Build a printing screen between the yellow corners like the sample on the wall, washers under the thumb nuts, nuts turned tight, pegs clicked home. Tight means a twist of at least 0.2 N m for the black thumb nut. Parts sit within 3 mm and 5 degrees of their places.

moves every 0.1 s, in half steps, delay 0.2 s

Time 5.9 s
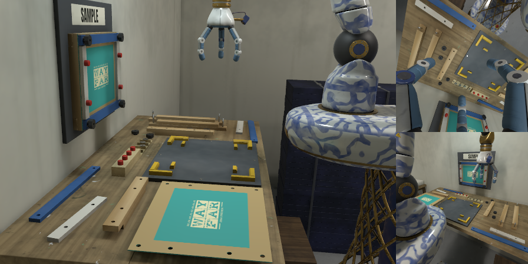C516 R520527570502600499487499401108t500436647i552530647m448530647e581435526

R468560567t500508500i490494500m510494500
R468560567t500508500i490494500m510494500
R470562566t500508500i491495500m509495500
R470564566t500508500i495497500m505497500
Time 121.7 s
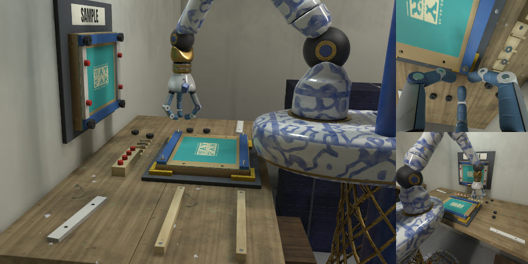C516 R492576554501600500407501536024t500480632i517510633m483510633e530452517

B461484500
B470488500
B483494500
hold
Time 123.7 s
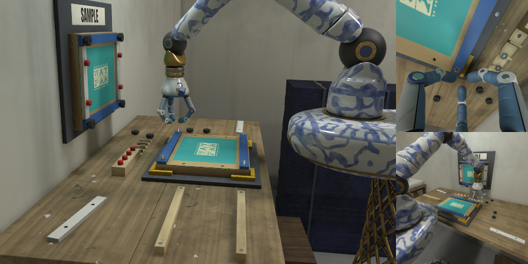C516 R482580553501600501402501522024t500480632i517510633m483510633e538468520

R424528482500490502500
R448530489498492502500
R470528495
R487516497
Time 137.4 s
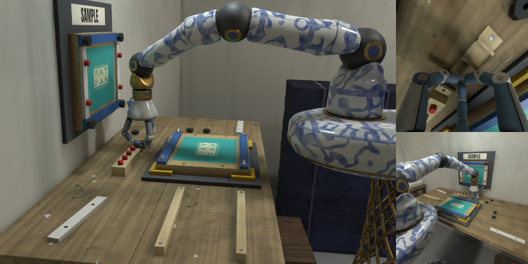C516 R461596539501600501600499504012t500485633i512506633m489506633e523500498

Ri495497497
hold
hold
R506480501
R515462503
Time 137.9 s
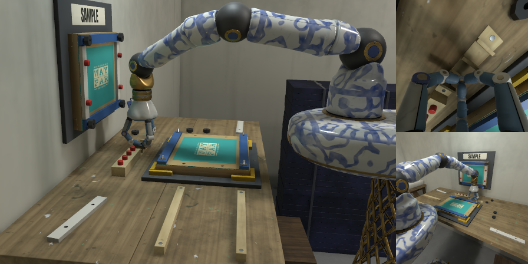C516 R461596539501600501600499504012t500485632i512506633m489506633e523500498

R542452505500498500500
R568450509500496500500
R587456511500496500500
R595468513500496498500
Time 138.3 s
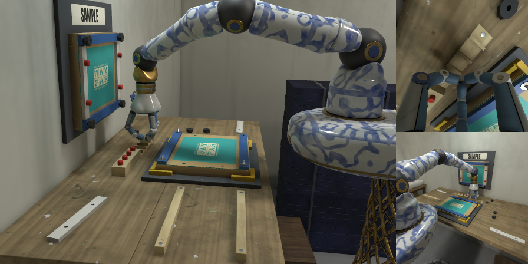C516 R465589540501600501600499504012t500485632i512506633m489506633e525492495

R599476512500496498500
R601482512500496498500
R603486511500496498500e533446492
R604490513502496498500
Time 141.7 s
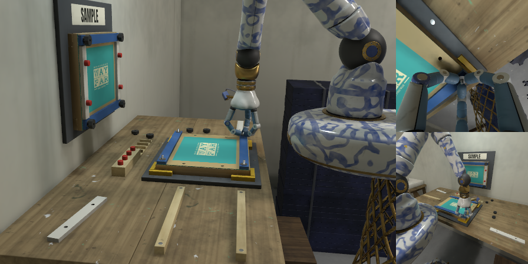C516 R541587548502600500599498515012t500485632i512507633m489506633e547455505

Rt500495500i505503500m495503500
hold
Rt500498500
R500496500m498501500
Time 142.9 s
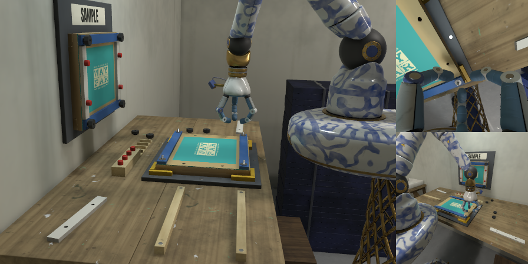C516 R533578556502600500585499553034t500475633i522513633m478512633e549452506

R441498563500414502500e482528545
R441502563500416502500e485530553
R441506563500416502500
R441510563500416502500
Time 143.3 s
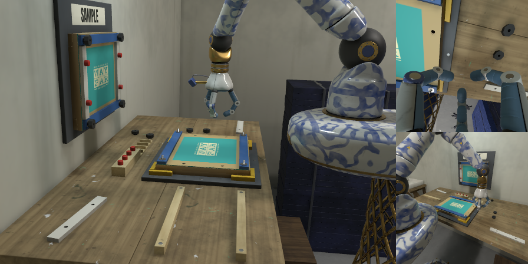C516 R520577570502600500535499594035t500475633i522513633m478512633e545457515

R441516563500416502500
R442522560500416502500
R444532558500418502500
R449542555500426502500
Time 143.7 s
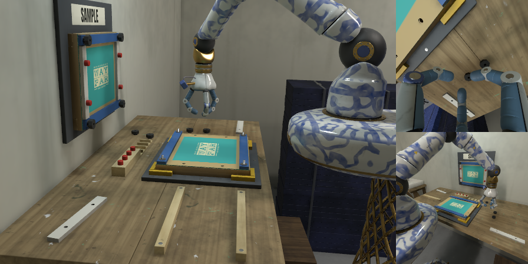C516 R507580584502600500472500596035t500475633i522513633m478512633e542466528

R465544537500448502500
R484540518500474502500
R493524506500490502500
hold
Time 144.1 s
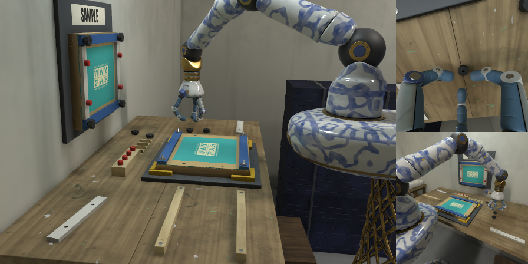C516 R498588594502600500433501574035t500475633i522513633m478512633e540480540

hold
hold
hold
hold
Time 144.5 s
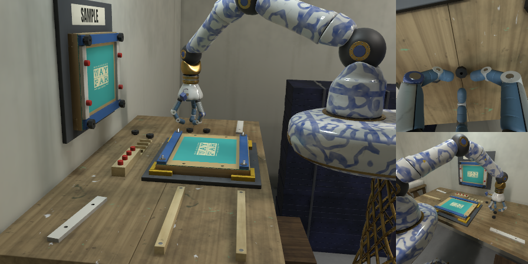C516 R497591595501600500430501571035t500475633i522513633m478512633e539482542

hold
R500518498500502500500
R500534498
R500536500500502500500
R500528500
R502516498
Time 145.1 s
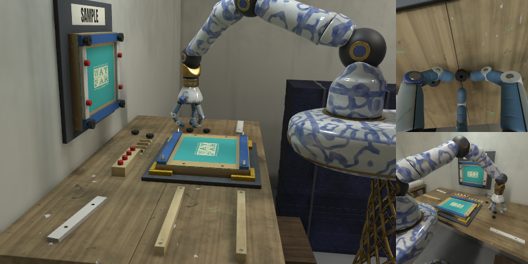C516 R497595594501600500430501572035t500475633i522513633m478512633e538485542

hold
hold
hold
R498500500t500504500i497498499m503498499
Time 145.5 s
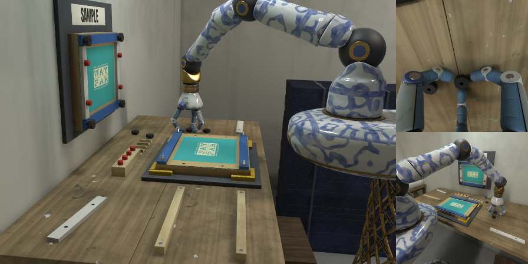C516 R497598594501600500431501572035t500475633i522513633m478512633e538487543

R498502500t500506500i495497499m505497499
Rm505497500
Rt500504500i496498500m504498500
Rt500499500i496498500m500500501
Ri499500500m501500500
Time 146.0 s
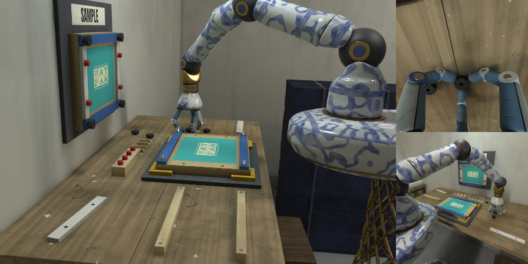C516 R497599594501600500431501572025t500480633i518510632m482510632e538487543

Rt500501499i497498498m504497498
Rt500504497i494497496m507496495
hold
Rt500505498i494497497m507497497
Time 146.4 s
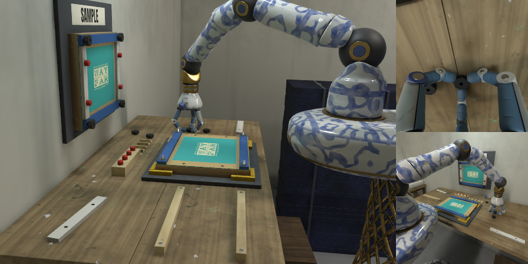C516 R497599594501600500431501572023t500480632i516509632m483509633e538487543

hold
hold
R503478493500492500500m506496497
R506458482500480500500
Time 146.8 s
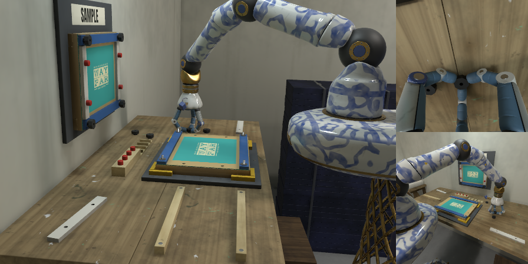C516 R497599594501600500431501572021t500481632i516509632m484510632e538487543

R513452460500452500500
R521456438500426500500
R524462427500412500500t500505497i494496496m507495495
R525470422500408500500i493496496
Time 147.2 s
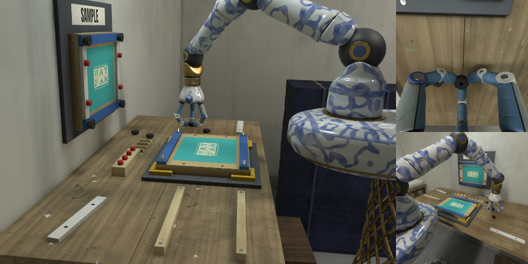C516 R499591588500600500414500551021t500481632i516509632m484509633e540479540

R525478422500406498500t500506496i492495495m508494494
R525482422500406498500
R525486422500406498500m508495495
R526488424500408498500t500506497
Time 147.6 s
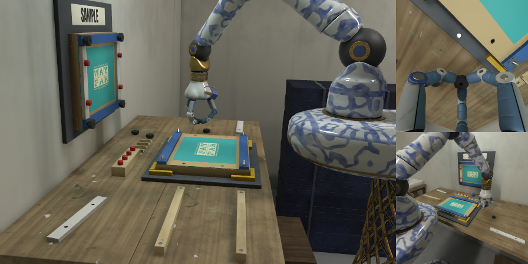C516 R504585571500600501401500484021t500481632i515509632m484509632e547464535

R526488424500408498500e525466482
R526490424498408498500e523470483
R525492422498408498500e524474486
R526492424500406498500
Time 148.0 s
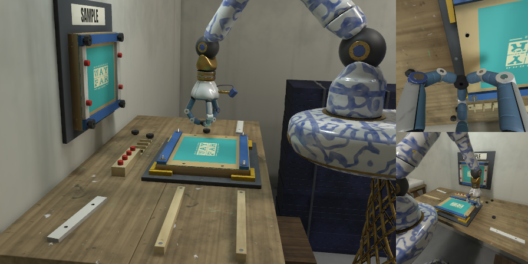C516 R509582556500600501429500429021t500481632i515509632m485509632e554455531

R526492424500406498500
R526494424500408498500
R524496425498408500500
R526496424498408500500
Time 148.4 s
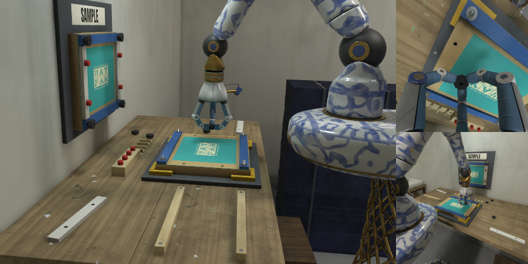C516 R515580537501600500502500400021t500481632i515509632m485509632e558450528

R526496424500408498500
R524498425500408498500
R524498425498408500500
R526500424498408500500
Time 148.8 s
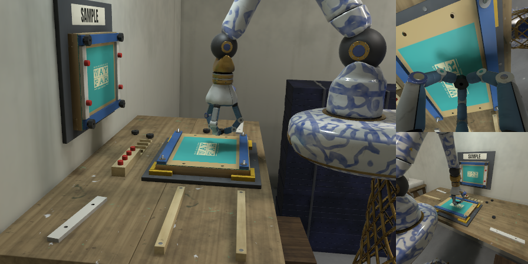C516 R521579520501600500566499425021t500481632i515509632m485509632e561447525

R526500424500408498500
R524502425500408498500
R524502425500408498500
R524504425498410500500
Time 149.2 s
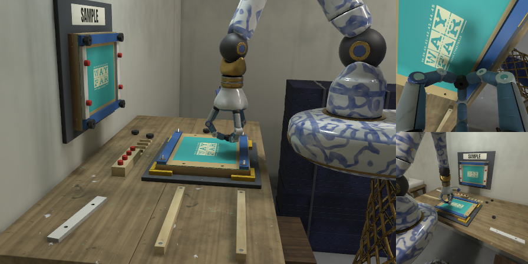C516 R526579504501600500599499487021t500481632i515509632m485509632e562445521

R524506427498412500500e484506477
R522508433500416498500
R517510447500434498500e476516495
R512510464498456500500e479518505
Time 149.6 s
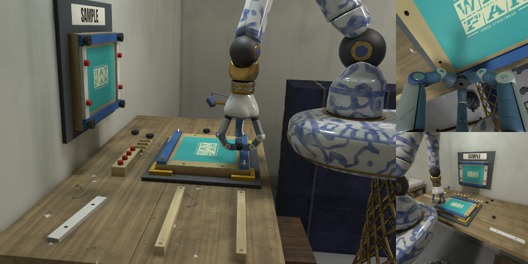C516 R531580488501600501585499553021t500481632i515509632m485509632e559446517

R506506482498478500500
Rt500505497i493497496m506495497
Ri495497497m504496497
R500500500
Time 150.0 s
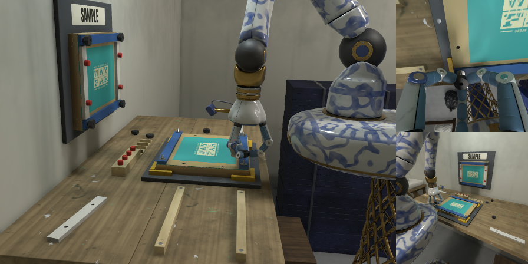C516 R533582481501600501566499575021t500481632i515509632m485509632e555449516

Rt500504498m505496497
R500500500500500500500
hold
hold
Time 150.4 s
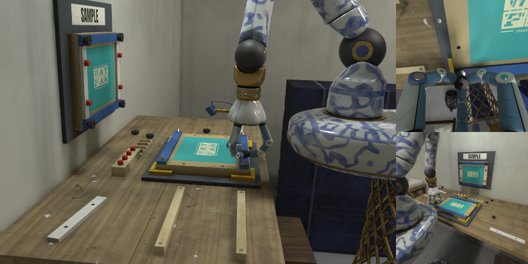C516 R533582481501600500566499575021t500481632i515509632m484509632e554449516

R500508500498500500500
R500516500496500499500
R502518500
R500514500
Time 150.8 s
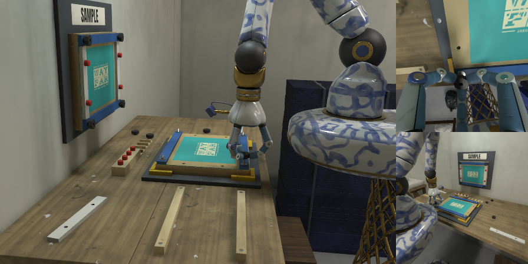C516 R533583481501600499566500575021t500481632i515509632m484509632e554450516

R500508500
hold
Rt500505497i495496497m507496496
Rt500506497i494496497m508496496
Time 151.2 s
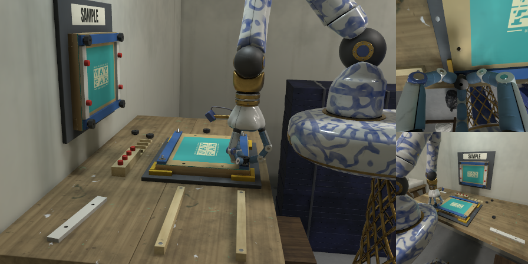C516 R533586481502600498566500575021t500481632i515509632m484509632e552452516

R500502500500504500500t500508496i492494495m510494494
R500502500500528500500t500508495i491494494m511493493
R500500500500554500500
R502500500500582500500i490494494
R502500500500604500500
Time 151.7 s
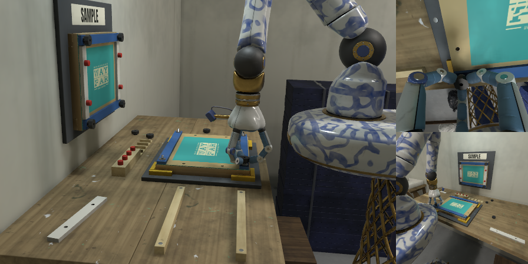C516 R533586481502600498573500569020t500481632i515508631m485509632e552451515

R502500500500614500500
R500500500500616500500
R500500500500614500500
R500500498500614500500
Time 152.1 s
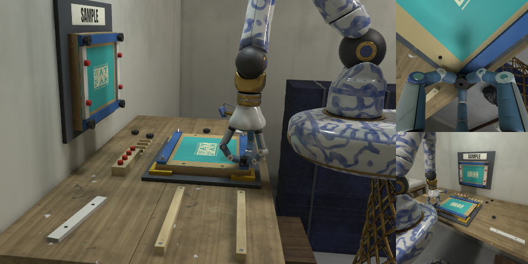C516 R533586481500600498600500503020t500481631i515508631m485509632e554448507

R500500498502614500500
R500500498502614500500
R500502498500614500500
R500502500500614500500
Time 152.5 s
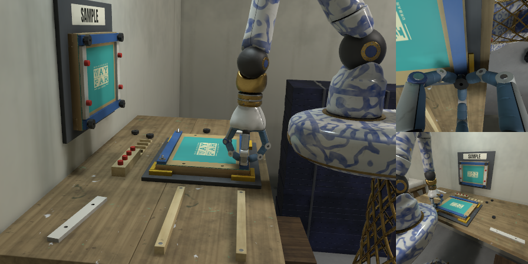C516 R533586480499600499567500426020t500481631i515508631m485509632e556446498

R498500500500612500500
R498500500500612500500e508500463
R498502500500614500500
R500502500500614500500
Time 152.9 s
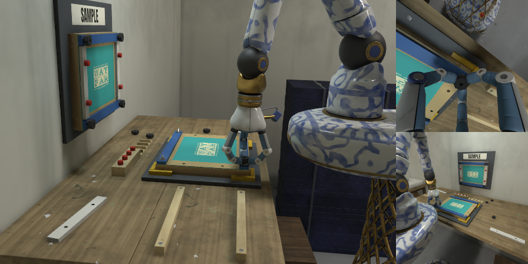C516 R533586480499600501497501400020t500481631i515508631m485509632e558446491

R500500500500614500500
R500500500500614500500m509492494
R500502500500614500500
R498502502500612500500
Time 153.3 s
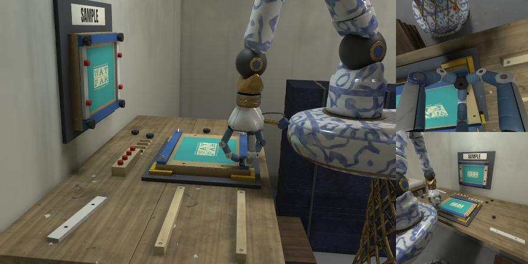C516 R533586481500600502416501446020t500481631i515508631m485509632e560446483

R500500502500612500500
R500500500500614500500
R500502502500614500500
R500502502500614502500
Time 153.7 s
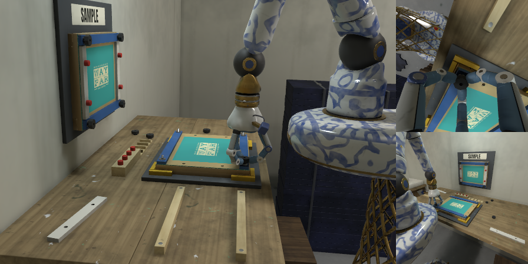C516 R532586481502600502402501519020t500481631i515508631m485509632e561447478

R500500502500612500500e512510464
R502500502500612500500
R502502500500614500500
R502502500500614500500
